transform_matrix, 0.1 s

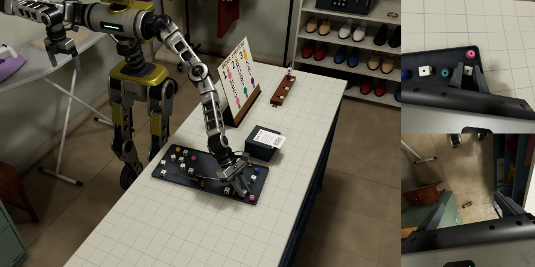R 357 -69 332, 0 0 -100, 0 100 0, 110. L 452 734 21, 19 57 -80, 95 -32 0, 22. Base. Camera 1378 1019 1113, -69 -34 -64, -41 91 -4
right matrix: -1.000 0.000 0.000 0.357 0.000 1.000 0.000 -0.069 0.000 0.000 -1.000 0.332; gripper: 0.110
left matrix: 0.253 0.949 0.188 0.452 0.758 -0.316 0.570 0.734 0.601 -0.002 -0.800 0.021; gripper: 0.022
base: 0.000 0.000 0.000

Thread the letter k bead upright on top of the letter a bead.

left gripper: 0.010
